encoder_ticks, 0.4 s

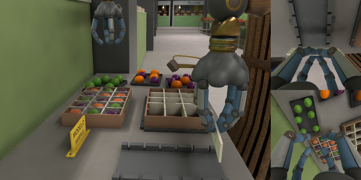R joints 48 78 -111 97 75 -71 -36, 665 -247 1080, 0 0 -100, 0 100 0, 56, tips 0 -38 179, 38 0 179, 0 38 179, -38 0 179. L joints 87 45 -102 94 44 -84 124, 544 476 939, 0 0 -100, 34 -94 0, 5, tips 0 12 178, 12 1 178, -1 -13 178, -14 -1 177. Torso joints 638. Camera 891 965 1195, -27 -92 -28, -96 28 0
2591,2937,784,3151,2900,1241,1638,56,0,-38,179,38,0,179,0,38,179,-38,0,179,3038,2560,888,3118,2546,1090,3461,5,0,12,178,12,1,178,-1,-13,178,-14,-1,177,638

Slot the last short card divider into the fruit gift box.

2591,2937,783,3150,2899,1241,1638,56,0,-37,179,38,0,179,0,38,179,-38,0,179,3014,2582,830,3175,2553,1095,3368,0,0,-2,169,-7,0,166,4,5,167,4,4,166,638
